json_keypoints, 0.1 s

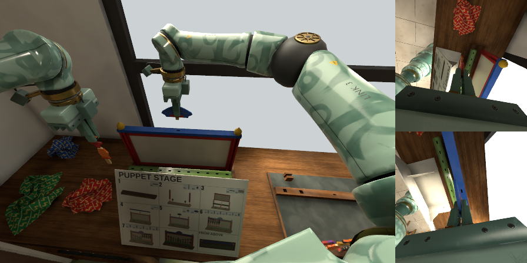R 538 -90 370, 0 1 -100, 93 -38 0, 5. L 480 163 383, 0 1 -100, 93 -37 0, 4. Base. Camera 105 -26 689, 69 -22 -69, -31 -95 0
{"right": {"points": [537.5, -91.3, 490.1, 526.6, -85.7, 370.1, 549.4, -94.9, 370.1]}, "left": {"points": [479.9, 162.3, 502.6, 491.5, 158.5, 382.6, 469.3, 167.5, 382.6]}, "base": [0.0, 0.0, 0.000]}

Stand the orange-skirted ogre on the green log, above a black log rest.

{"right": {"points": [538.4, -90.2, 481.6, 529.6, -85.5, 361.6, 548.3, -93.1, 361.6]}, "left": {"points": [480.2, 162.9, 502.5, 489.9, 159.7, 382.5, 471.4, 167.2, 382.4]}, "base": [0.0, 0.1, 0.000]}
